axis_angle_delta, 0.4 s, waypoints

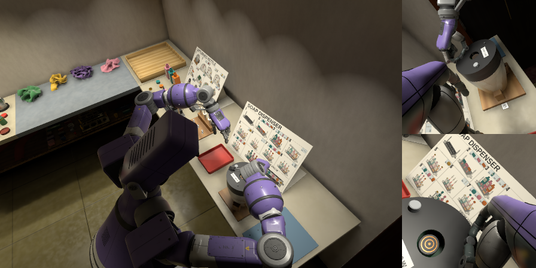R 520 -55 198, 2 1 -100, 87 50 3, 4, tips 18 33 106, 18 59 108, 6 45 63, -10 43 57. L 483 184 261, 1 0 -100, -18 98 0, 45, tips 15 -6 124, 15 -88 125, 7 -44 74, -10 -40 66. Base. Camera 105 -502 1151, 25 63 -74, 87 -48 -11

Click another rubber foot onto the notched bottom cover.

right position: 0.0 0.1 0.1; gripper: 1.2; thumb: -0.1 -0.7 0.1; index: -0.1 0.6 0.0; middle: 0.0 0.0 0.2; ring: 0.0 0.0 0.1
left position: 0.0 0.0 0.0; gripper: 4.5; thumb: -0.1 0.1 0.0; index: -0.1 0.0 0.0; middle: 0.0 0.0 0.0; ring: 0.0 0.0 -0.1
base: -0.1 0.0 0.0
